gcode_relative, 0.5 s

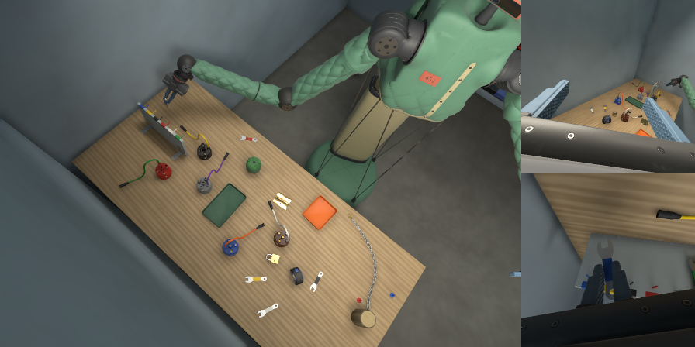R 328 -1083 952, 52 -38 -77, 24 92 -30, 13. L 842 262 1396, 28 -96 -7, -96 -27 -6, 110. Camera 1075 -486 2239, -38 -4 -93, -30 95 8

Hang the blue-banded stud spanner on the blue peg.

T1 G91 G1 X16.1 Y-55.7 Z-26.5 A14.6 B-4.9 C-8.2 S0.2
